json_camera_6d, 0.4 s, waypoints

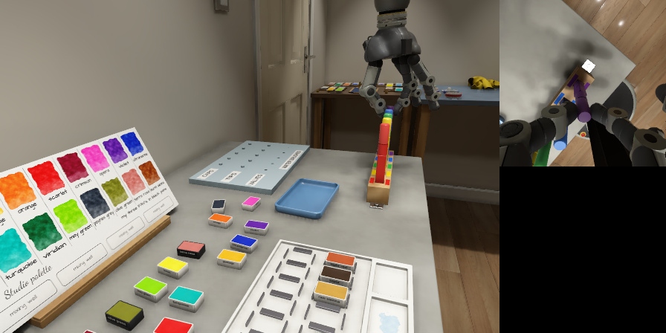R 330 -141 800, 12 93 36, 97 -18 14, 12, tips 0 -18 174, 30 94 176, 0 18 178, -30 96 176. Base. Camera 302, -4 -94 -34
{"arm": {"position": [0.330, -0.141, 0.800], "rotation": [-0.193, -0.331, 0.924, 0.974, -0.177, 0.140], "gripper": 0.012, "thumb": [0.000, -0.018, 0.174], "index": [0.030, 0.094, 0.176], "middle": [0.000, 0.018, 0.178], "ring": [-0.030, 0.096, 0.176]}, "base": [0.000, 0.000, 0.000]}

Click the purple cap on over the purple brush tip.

{"arm": {"position": [0.330, -0.144, 0.799], "rotation": [-0.194, -0.331, 0.924, 0.974, -0.178, 0.141], "gripper": 0.022, "thumb": [0.000, -0.022, 0.174], "index": [0.030, 0.098, 0.174], "middle": [0.000, 0.023, 0.178], "ring": [-0.030, 0.100, 0.174]}, "base": [0.000, 0.000, 0.000]}
